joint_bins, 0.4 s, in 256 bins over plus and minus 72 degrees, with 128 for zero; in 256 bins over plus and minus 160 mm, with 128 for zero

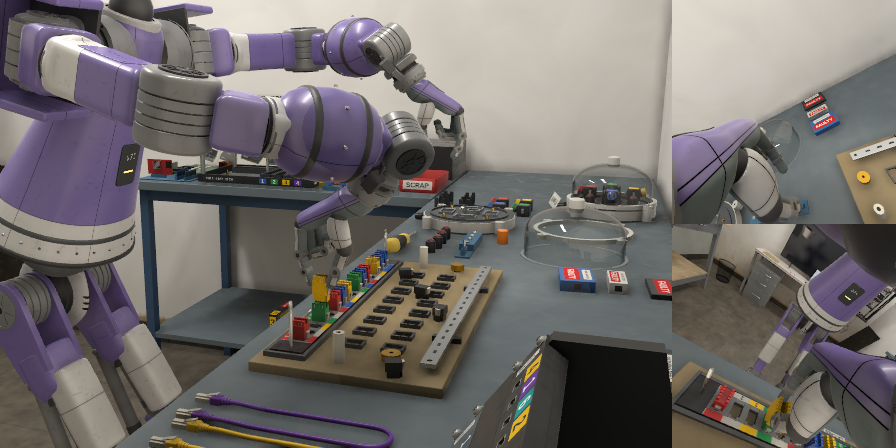R joints 98 28 -90 71 112 -105 -126, 441 -130 89, -5 1 -100, -99 14 5, 6, tips 15 31 124, 16 60 125, 6 45 63, -10 42 56. L joints 118 71 -96 114 60 -71 62, 516 319 219, 0 0 -100, -97 -25 0, 19, tips 15 -23 125, 15 -70 125, 6 -43 74, -10 -40 66. Torso joints 470. Base. Camera 797 -1075 384, -32 92 -21, 94 33 0

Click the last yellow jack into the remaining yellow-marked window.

124 127 126 126 121 128 117 0 128 128 128 128 128 128 128 128 128 128 128 128 128 128 128 128 128 128 128 51 128 128 128 128 128 128 128 128 128 128 128 128 128 128 128 128
